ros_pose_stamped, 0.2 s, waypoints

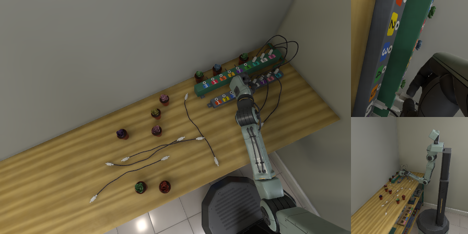R 645 -280 96, 25 -91 -33, 96 27 -3, 0, tips 22 40 129, 25 64 132, 8 54 76, -14 52 68. Base. Camera 347 191 840, 38 -8 -92, -45 -88 -11
pose: {position: {x: 0.6450, y: -0.2795, z: 0.0958}, orientation: {x: 0.486, y: 0.655, z: -0.357, w: 0.455}}
gripper: {position: 0.0000}
thumb: {thumb_x: 0.0225, thumb_y: 0.0400, thumb_z: 0.1287}
index: {index_x: 0.0247, index_y: 0.0640, index_z: 0.1323}
middle: {middle_x: 0.0084, middle_y: 0.0537, middle_z: 0.0763}
ring: {ring_x: -0.0137, ring_y: 0.0519, ring_z: 0.0679}
base: {forward: 0.0000, left: 0.0000, turn_left: 0.000}

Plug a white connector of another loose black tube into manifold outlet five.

pose: {position: {x: 0.6523, y: -0.2912, z: 0.0784}, orientation: {x: 0.485, y: 0.656, z: -0.355, w: 0.456}}
thumb: {thumb_x: 0.0253, thumb_y: 0.0641, thumb_z: 0.1156}
index: {index_x: 0.0317, index_y: 0.0382, index_z: 0.1113}
middle: {middle_x: 0.0083, middle_y: 0.0537, middle_z: 0.0764}
ring: {ring_x: -0.0136, ring_y: 0.0520, ring_z: 0.0678}
base: {forward: 0.0002, left: 0.0000, turn_left: 0.000}
